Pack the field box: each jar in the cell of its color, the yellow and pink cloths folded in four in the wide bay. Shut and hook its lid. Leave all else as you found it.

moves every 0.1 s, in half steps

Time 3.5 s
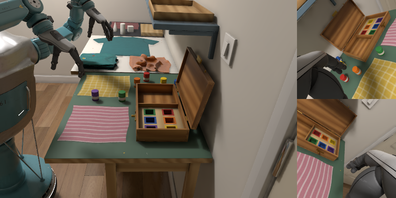C530 R435580442500600500594500465096t515488623i521606624m504606625e384541383 L443580549500600500406500535096t515512623i521394624m504394625e394586596

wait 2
R500502500 L500502500
Re499494499 Le487492504
Le483486505
Re497488500 Le477484507
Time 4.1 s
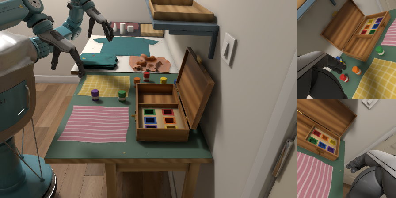C530 R435580442500600500594500465096t515488623i521606624m504606625e384540383 L443580549500600500406500535096t515512623i521394624m504394625e393585597

Re497488500 Le474482507
Re496484498 Le473478508
R500502500e496482498 Le470474508
Re494480500 L500502500e468472510
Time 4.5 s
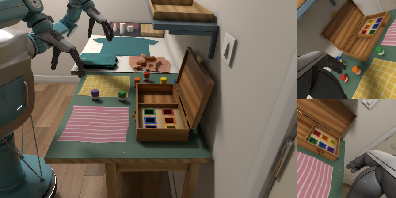C530 R435580442500600500594500465096t515488623i521606624m504606625e383537383 L443580549500600500406500535096t515512623i521394624m504394625e387580599

Re496478501 Le468470510
Re496476501 Le465466509
Re496474501 Le465462509
Re494474503 Le467460508
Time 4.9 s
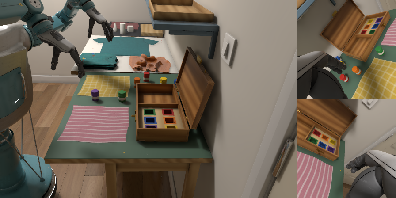C530 R435580442500600500594500465096t515488623i521606624m504606625e382532383 L443580549500600500406500535096t515512623i521394624m504394625e380573601

Re494474503 Le470462508
Re496476504 Le473462508
Re496476504 Le476462506
Re497480503 Le481470506
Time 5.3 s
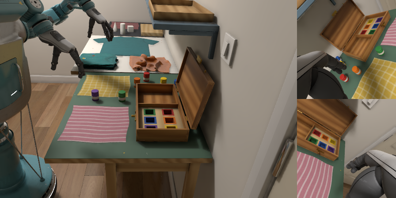C530 R435580442500600500594500465096t515488623i521606624m504606625e381526384 L443580549500600500406500535096t515512623i521394624m504394625e374565602

Re497478503 Le484472506
Re496474504 L500498500e483466505
Re496476504 Le484466506
R500500500e497476505 Le486468505
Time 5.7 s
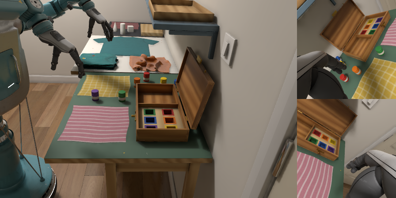C530 R435580442500600500594500465096t515488623i521606624m504606625e380522385 L443580549500600500406500535096t515512623i521394624m504394625e371559603

Re497474505 Le486464505
Re497474505 Le486460505
Re498476507 Le487460504
R500500500e497480505 L500500500e490468504
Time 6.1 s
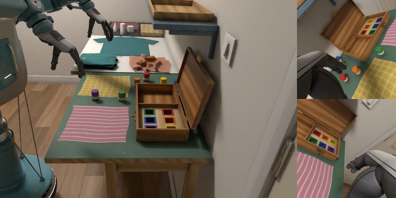C530 R435580442500600500594500465096t515488623i521606624m504606625e379516386 L443580549500600500406500535096t515512623i521394624m504394625e368551604

Re498484504 L500498500e493474504
Le494480503
R500496500e498486504 Le496482501
Re500490506
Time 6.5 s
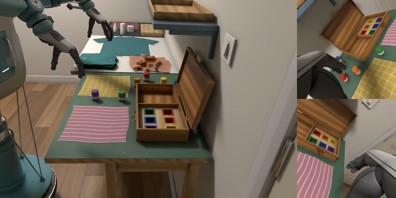C530 R435580442500600500594500465096t515488623i521606624m504606625e379513387 L443580549500600500406500535096t515512623i521394624m504394625e367546605

hold
R500498500 L500498500
hold
hold
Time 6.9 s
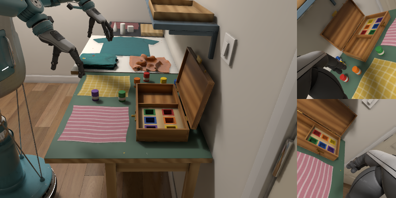C530 R435580442500600500594500465096t515488623i521606624m504606625e379513388 L443580549500600500406500535096t515512623i521394624m504394625e367545605

hold
hold
B501500501
R500500500 B508499504
B519497509
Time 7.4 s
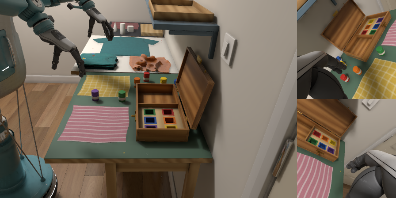C530 R437579442500600500594500466096t515488623i521606624m504606625e380512387 L444580549500600500406500534096t515512623i521394624m504394625e367545605

B532495515
B544493521
B553492525
B558491528
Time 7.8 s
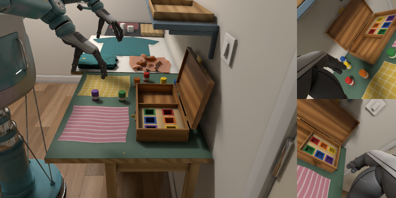C530 R457580440500600500596500472096t515488623i521606624m504606625e402513382 L457580547500600500404500528096t515512623i521394624m504394625e376545599

B561491530
B561491530
B558492528
B552492525
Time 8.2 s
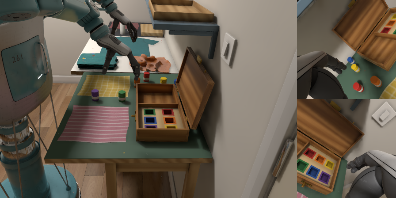C530 R484580440500600500598500481096t515488623i521606624m504606625e434513378 L475580547500600500402500519096t515512623i521394624m504394625e389545591

B543493521
B532495516
B520497510
B508499504
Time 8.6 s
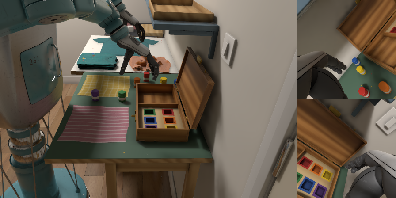C530 R497580441500600500599500485096t515488623i521606624m504606625e453513376 L483580547500600500401500515096t515512623i521394624m504394625e396545587

hold
hold
L501510499t500495501i500505501m500506500 B501500500
L507526493500502497500t500489501i500511501m500511500
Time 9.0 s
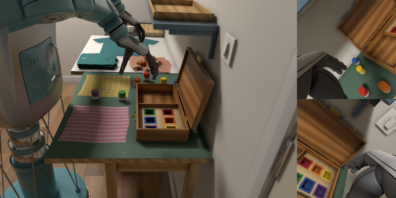C530 R496580442500600500599500485096t515488623i521606624m504606625e453512377 L483581547500600500401500515096t515509624i521398625m504397625e396545587

Re500498500 L511550485499506493500t500489501i500512501m500512500e496520498
L510570481498508491500t500487500i500512500m500512500e495530497
L513584478496508490500t500488500i500511500m500512500e499534496
L517596477498508489500t500488500i500511500m500512500e503538495
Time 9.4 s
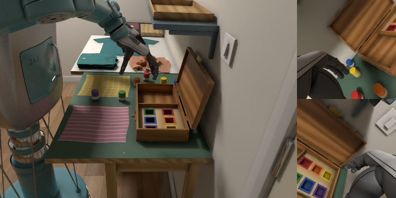C530 R497580441500600500599500485096t515488623i521606624m504606625e453512376 L486597543506600498402507520066t515494624i521413626m504412625e396550586

L520598474498508489500t500488500i500511500m500512500e509540495
L517596474498510489500t500495500i500502500m500501500e513540494
L516590475498510489500t501487498i500507499m500503499e519530494
L514580477496508490500t500499500i500503500m500503500
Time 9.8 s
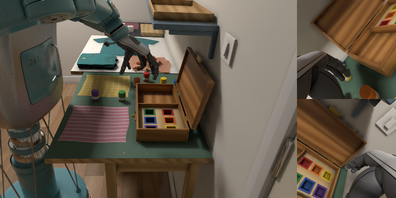C530 R497580442500600500599500485096t515488623i521606624m504606625e453512376 L490616538514599496405515526047t516482624i521421625m504419625e400557585

L510558481497506494500t500496500i500505500m500504500
L506536486499504496500t500488498i500510498m500507499
L503516495t499500500i500501500m500501500
Lt500504500i500497500
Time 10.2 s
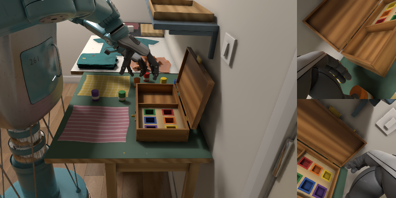C530 R497580441500600500599500485096t515488623i521606624m504606625e453512376 L492623536517598495406518528036t515477623i521427625m504424625e403559585

Li500494501
hold
Rt500502501i500498501m500497500 L500502500
R494504505500494500500t500508501i500492501m500492500 L500508500
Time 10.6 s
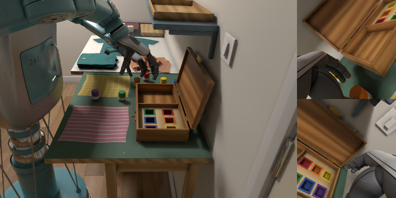C530 R497580442500600500599500486096t515489623i521605625m504605625e453512376 L492623536517598495406518528045t515484624i521423625m504423625e403559585

R488508511501488499500t500511501i500489501m500488500 L500516500
R479516522501480499500t500512500i500487500m500488500 L501530499
R473520527501474499500t500512500i500489500m500488500 L501538499
R480514520501480499500t500512500i500489500m500488500 L500526500e493530490
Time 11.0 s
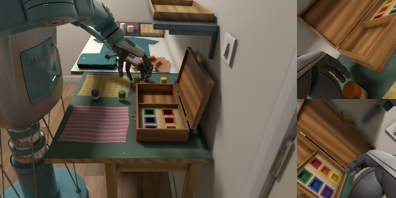C530 R492583446501600501600499501070t515504624i521589625m504590625e454514376 L492629535517598495406518528046t515484624i521423625m504423625e404562584

R493506507t500514500i500488500m500488500 L500510500e480540486
Rt500502500i500499500m500499500 Le474550480
R500500500t500509500i500496500m500498500 Le473554476
Rt500501500m500498500 Lt500499500i500501500m500501500e473556473
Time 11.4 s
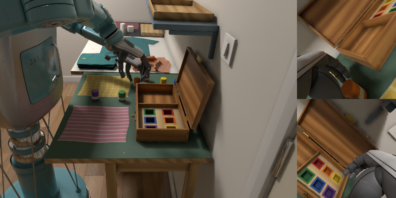C530 R492583446501600501600499502054t515513624i521582626m504584625e454515376 L492630535517598495406518528046t515484624i521423625m504423625e399572580

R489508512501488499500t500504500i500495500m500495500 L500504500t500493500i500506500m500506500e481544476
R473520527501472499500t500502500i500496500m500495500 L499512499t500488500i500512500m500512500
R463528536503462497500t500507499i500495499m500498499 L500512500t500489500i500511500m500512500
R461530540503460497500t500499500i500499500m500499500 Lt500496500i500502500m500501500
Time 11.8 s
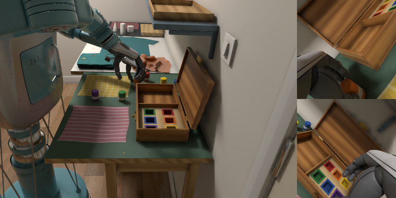C530 R486588452502600503597497522044t515518624i521576625m504579625e454517375 L492631535517598495406518528028t515476624i521433626m504431626e397578577

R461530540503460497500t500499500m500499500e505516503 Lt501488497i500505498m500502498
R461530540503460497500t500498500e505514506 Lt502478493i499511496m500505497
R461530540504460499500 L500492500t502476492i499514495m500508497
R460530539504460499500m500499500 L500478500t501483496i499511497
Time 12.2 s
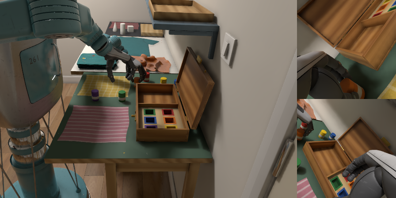C530 R478594461503600506587495550046t515516624i521578626m504578625e456521377 L492630535517598495406518528025t516472623i521433625m504430625e397577577

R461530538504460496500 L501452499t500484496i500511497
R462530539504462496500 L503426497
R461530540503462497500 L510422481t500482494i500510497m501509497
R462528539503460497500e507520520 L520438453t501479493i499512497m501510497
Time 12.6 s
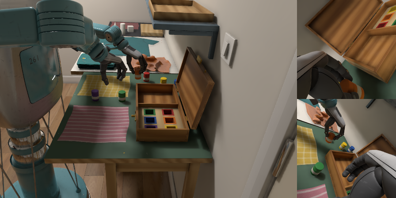C530 R471600468503600509571492569046t515516624i521578626m504577625e458527379 L493618534517598495406518528024t516472624i521435624m504430625e399572579

R464528538504460499500e506514519 L531462429500502500500t502476492i499513496m501511497
R465528536504462499500e506516522 L539486414500504500500
R462528539503462497500e506516527 L543496407500504500500i499513496
R460530539503462497500e505518530 L544500402t501476491
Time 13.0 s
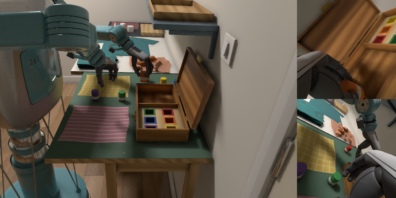C530 R462607478502599512545489588046t515516624i521578626m504577625e459530384 L501614515516599495406517530024t516472624i521436624m504431625e415579575

R462528539503462497500e504514534 L545496398499504499500
R462530539503460497500 L545498395499506499500t501477492i499512496
R462530539504460499500e504522534 L545498398
R462530539504460499500e502530533 L544498399500504500500t501479493i499511496
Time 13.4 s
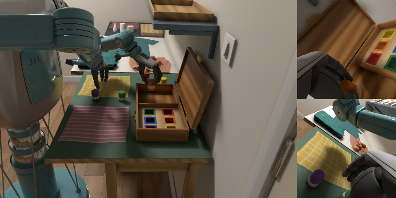C530 R454613486499599514518486597046t515516624i521578626m504577625e460533392 L511614493516599494407517533023t516472624i521435624m504430625e432592558

R466526534504462496500e501518537 L545498398500504500500
R470522530504462496500e496486552 L544496399499504499500t501480494i500510497m501510497
R472524528503464497500e492474563 L542498400499504499500t501481494
R471528531503468497500 L545498400499504499500
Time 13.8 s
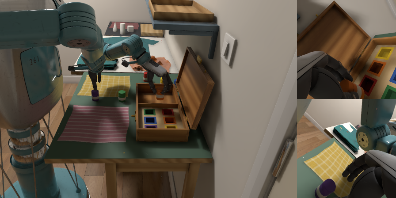C530 R447618493498599517491483598046t515516624i521578626m504577625e459533402 L520613471516599494408517535024t516472624i522436624m504430625e445596538

R475530526501476499500 L544500402499504499500
R483524518501482499500 L542500406499504499500
R491514508 L534512421
R497506503500496500500 L526532445500502500500
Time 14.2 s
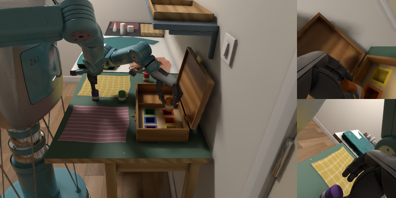C530 R444622496497598517480483596046t515516624i521578626m504577625e457532412 L528615453516599493409517537024t516472624i522436624m504430625e454594521

L514544471
L505540490
L500526500499500499500t500484495i499507498m500509497
Lt500487496i499505499m500508497
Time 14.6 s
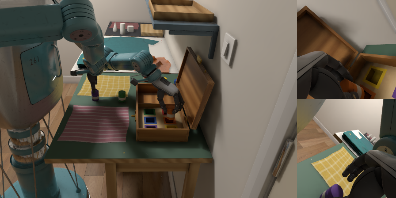C530 R444623496496598517479483596046t515516624i521578626m504577625e457531413 L529622451516598493409517538024t516472624i522435624m504430625e453595517

hold
hold
R500508500 L499502499503500500500t500485496i499507498
R500518503 L499504499507500502500m501509497
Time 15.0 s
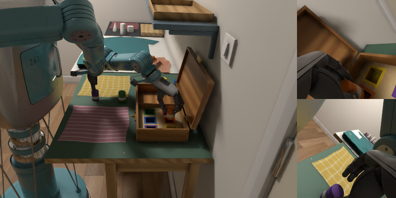C530 R444624496496599517479483596046t515516624i521578626m504577625e457532413 L529623451516599495409517538024t516472624i521435625m504430625e453596517

R500532503 L499508496510500502500t500484495i499508498
R500540503t500502500i500497500m500497500 L499512496511500503500
R503534503t500508500i500491500m500492500 L500522497
R503524500t500511500i500488500m500488500 L500528500t501488497i500505499m500507498
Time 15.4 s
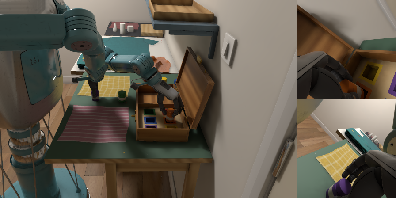C530 R444631497496598517479483596037t515520624i521572626m504572625e457538414 L529626450514599500409513539024t515472624i521435625m504430625e454595514

Rt500511500i500494500m500490500 L499528501t500496499i500502499m500502499
R500504500t500503500i500494500m500495500 L500520500t500501500i500499500m500499500
Rt500503499i500495499m500499499 L500512500t500501500i500499500
R500500500t501514496i500488496m500495497 L500504500t500502500i500498500m500498500
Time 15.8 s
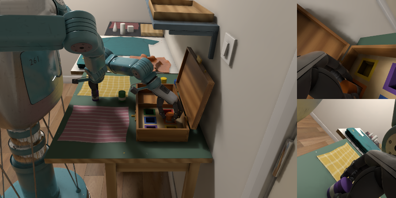C530 R444632497496598517479483596028t515524624i521567626m504568625e457540414 L529630450514599500409513539027t515474624i521434625m504429625e453596514

R500488500t502525492i499483494m500492496 L500488500t500502500i500497500m500498500
R500470500i499485495 L500470503t500502500m500498500
R500444500t502518495i499490497m500495499 L499450517t500508500i500491500m500493500
R503424497 L498442537m500495500
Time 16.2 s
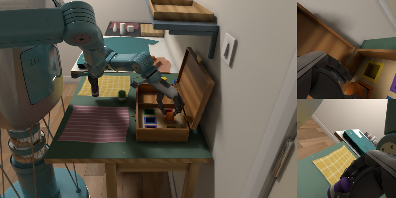C530 R444623497497598517479483596026t515525624i521566625m504567625e457534413 L529623453514599500409513539037t515479624i521428625m504424625e454595516

R513428488500506500500t502519495i499488497 L496458571500498500500i500493501m500497500
R525446477500514500500t502522494i499486496m501493498 L495484599497496500500e483498583
R537470467501524501500t502524492i499484495m501492497 L494498613497496500500t500502501
R546488459501532501500t502525492i499483494 L495502614497496500500
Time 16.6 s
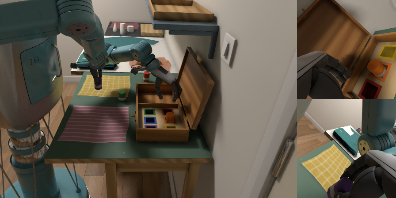C530 R450613491499598518492482598026t515526624i521566625m504567625e458525405 L528619473515599499408514537045t515483624i521423626m504423625e451594531

R551498449500536500500e517572393 L495502614
R557500444500538500500e507570397 L494502616497498500500
R560502444500538500500e498556411 L494502616497496500500
R560502444500538500500e493544426 L492504614497496500500
